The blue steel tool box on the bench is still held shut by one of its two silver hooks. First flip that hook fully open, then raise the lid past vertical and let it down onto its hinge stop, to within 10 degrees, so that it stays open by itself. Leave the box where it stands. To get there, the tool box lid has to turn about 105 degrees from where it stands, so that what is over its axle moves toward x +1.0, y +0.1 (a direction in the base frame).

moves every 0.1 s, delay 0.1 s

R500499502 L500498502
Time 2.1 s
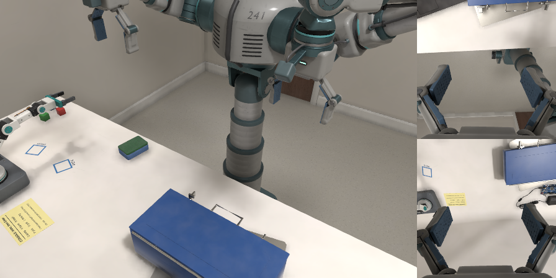C538 R450568420499600501577501436096e418543487 L543586383501600500423500564096e622533398

R503504501499503500500e500500500
R509513500498507500500e500497503
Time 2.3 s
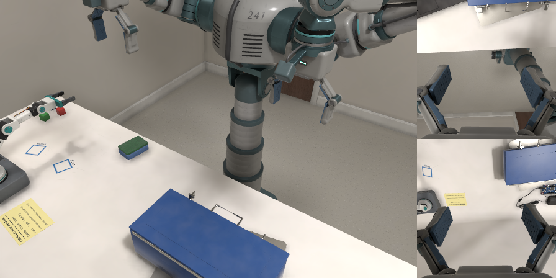C538 R450568420500600501576501435096e418543487 L543586383501600501423500564096e622533398

R514523499497511500500e498500504
R517530498496515499500e497506500
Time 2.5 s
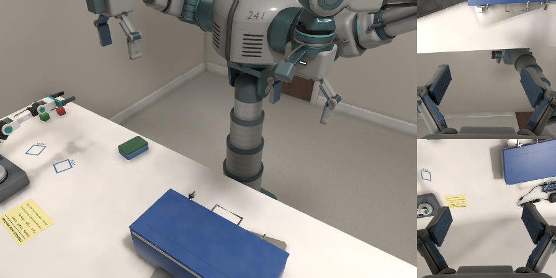C538 R453572419499600499572500430096e418542488 L543586383501600501423500564096e622533398

R519534497495517499500e496510498
R520535497495518499460
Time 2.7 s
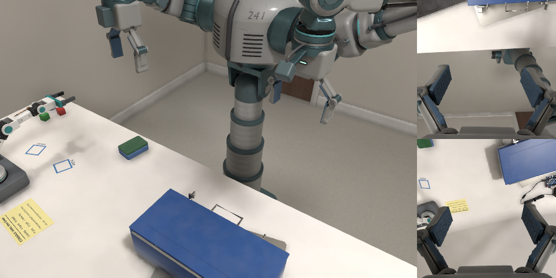C538 R457580419499600496563497422096e417543488 L544586383501600501423500564096e622533398

R520535497495518498460
R520535497495518499460
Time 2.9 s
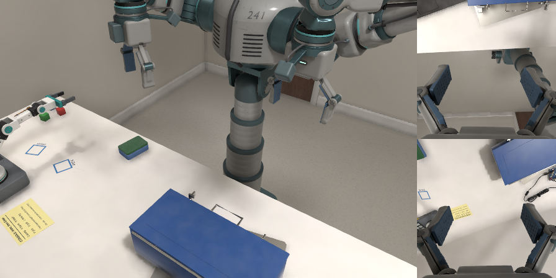C538 R462588418499600492551494414089e417545487 L543586383501600501423500564096e622533398

R520535497495517499461
R520535497494517499500
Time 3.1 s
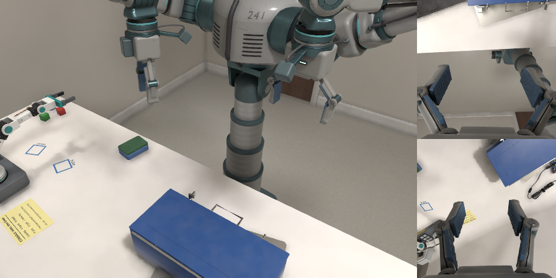C538 R466596417498599489539491408052e417548485 L543586383501600501423500564096e622533398

R520535497495517499500
R520534497495517499500e507509485
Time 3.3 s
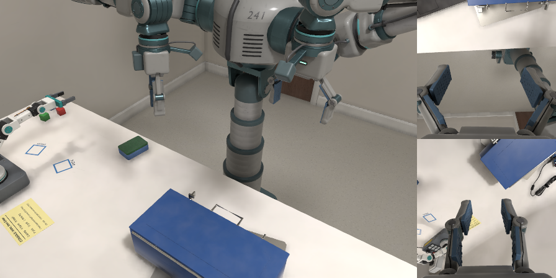C538 R470605416497599485526487405043e417550483 L543586383501600501423500564096e622533398

R520535497495518499500e508509484
R520535498495518499500e510511482
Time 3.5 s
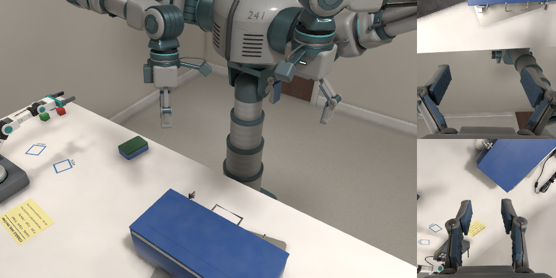C538 R475613415495598482513483402043e419552480 L543586383501600501423500564096e622533398

R520534498495517499500
R520534497495517499500
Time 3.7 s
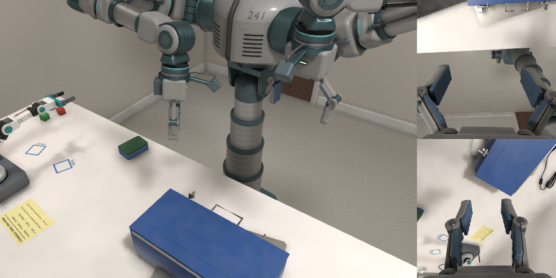C538 R479621414493598480500480402043e421554476 L543586383501600501423500564096e622533398

R519534497494517499500
R520535498494517499500
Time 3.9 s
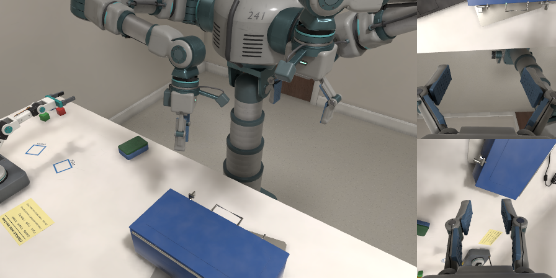C538 R484629413490597477487476404043e424558471 L543586383501600501423500564096e621533398

R520535498495518499500
R519535497495518499500
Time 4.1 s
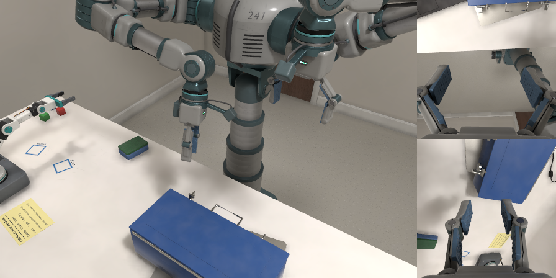C538 R488637412488596475474473407043e428562466 L543586383501600501423500564096e621533398

R518533497495517499500
R517529498495515499500
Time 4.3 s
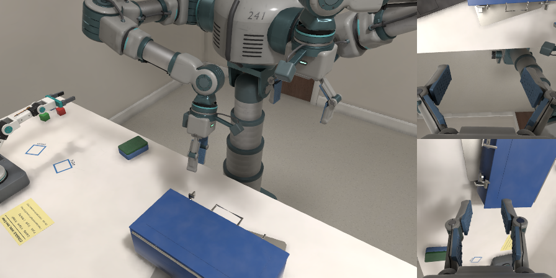C538 R492645411485595474461470413043e432567461 L543586383501600501423500564096e621533398

R514523499496512500500
R510517500497509500500
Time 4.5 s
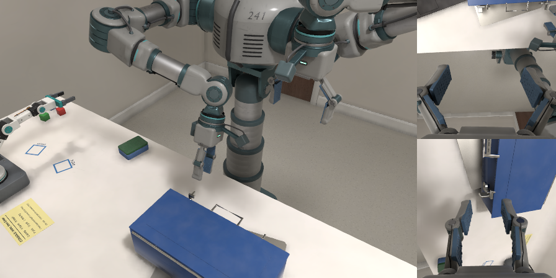C538 R496651410482594472452467419043e436572458 L544586383501600501423500564096e621533398

R506510501498505500500
R501503501499502500500
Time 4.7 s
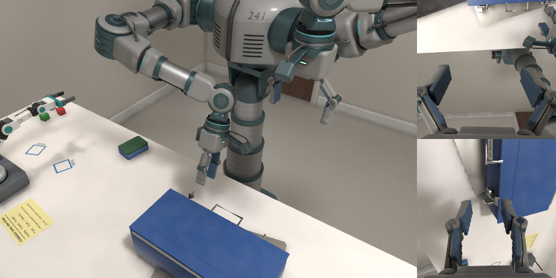C538 R498655410480594472447466422043e440576455 L544586383501600501423500564096e621532398

hold
hold
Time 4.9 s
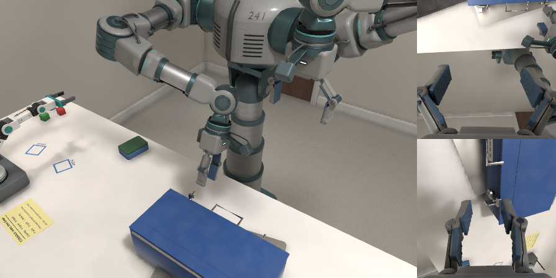C538 R498656410480594472447465423043e440576455 L543586383501600501423500564096e621532398

hold
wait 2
R500497502
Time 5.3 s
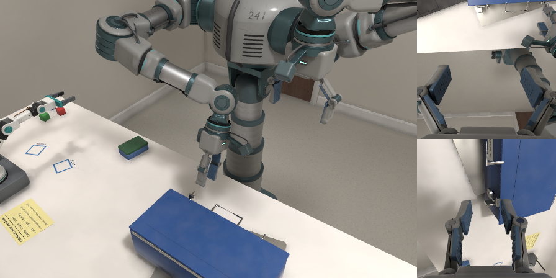C538 R498655410480594472447465423043e440576455 L543586383501600501423500564096e621532398

hold
R500498502
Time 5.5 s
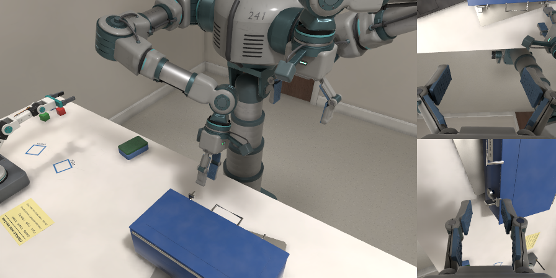C538 R498655410480594472447465423043e440576455 L543586383501600501423500564096e621532398

hold
hold
R497505502500500500460
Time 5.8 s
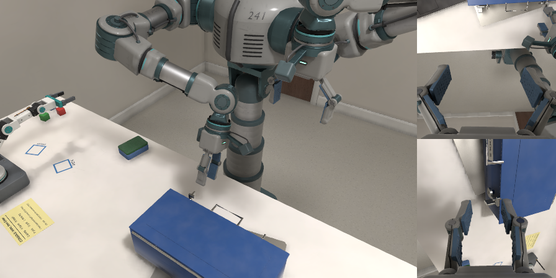C538 R498655410480594472447465423043e440576455 L543586383501600501423500564096e621532398

R495513501500500500460
R494519499500499499460
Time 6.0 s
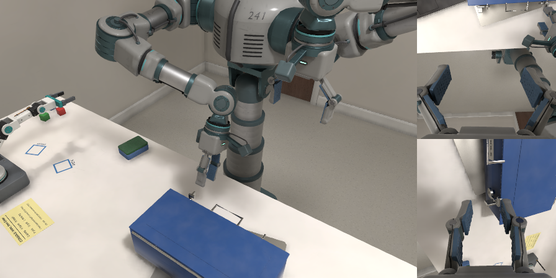C538 R497657410480594472447465423036e440577455 L544586383501600501423500564096e621532398

R494522497
R494521496
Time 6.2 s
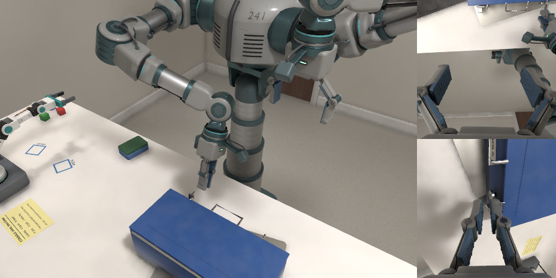C538 R496662409481594472447466422000e439580456 L543586383501600501423500564096e621532398

R496517497
R494511500e501505500
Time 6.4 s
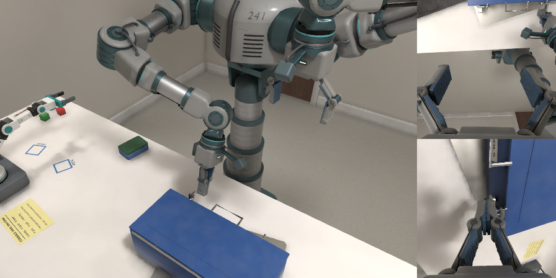C538 R495667408481594472447466422000e439583456 L543586383501600501423500564096e621532398

R492506504
R491501506
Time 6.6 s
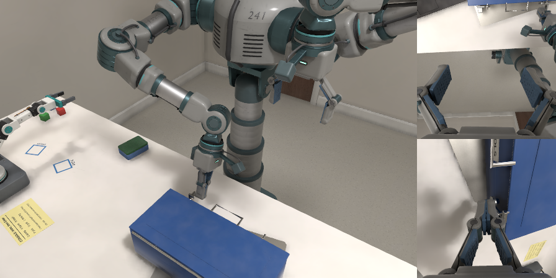C538 R494669408481594472447466422000e439584456 L544586383501600501423500564096e621532398

R491499507
R490500508
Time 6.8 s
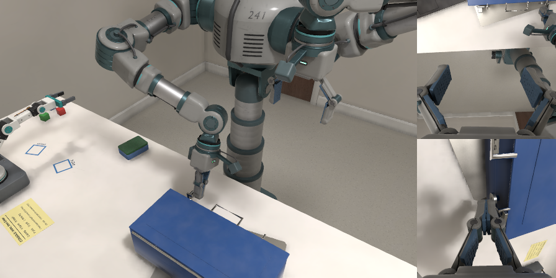C538 R492670409481594472447466422000e438584457 L544586383501600501423500564096e621532398

R489503508
R491507507
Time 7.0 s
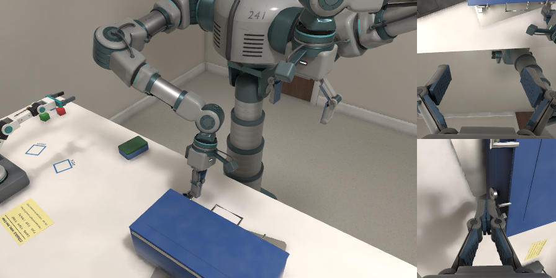C538 R490670411481594472447466422000e436584458 L544586383501600501423500564096e621532398

R492509506
R494511505
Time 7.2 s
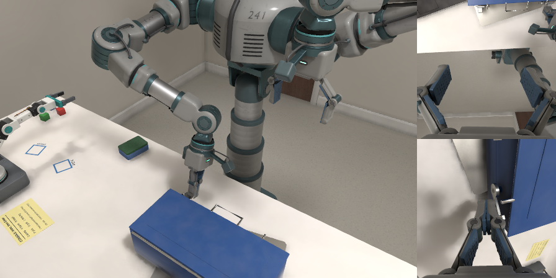C538 R488672412482594472447466422000e434585459 L544586383501600501423500564096e621532398

R496511504
R498509502
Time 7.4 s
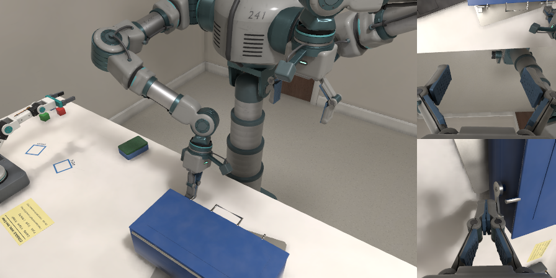C538 R487675413481594472447466422000e434586460 L543586383501600501423500564096e621532398

R499507501
R501505501
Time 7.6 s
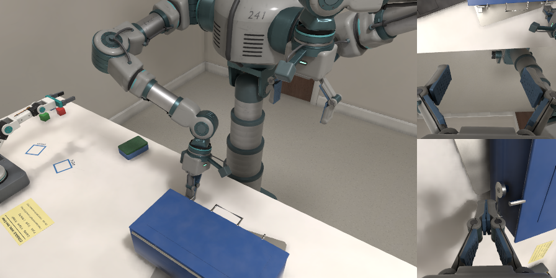C538 R486677413481594472447466422000e434588460 L543586383501600501423500564096e621532398

R501504502
R503496504
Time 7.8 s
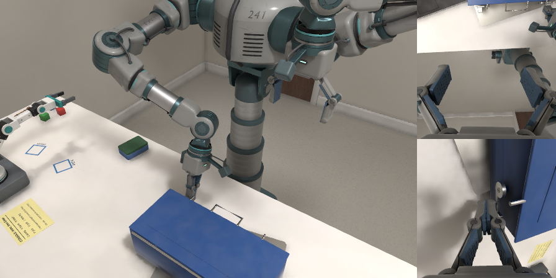C538 R486677413481594471447465422000e434588460 L544586383501600500423500564096e621532398

R508484505499500499538
R516469503498500499500
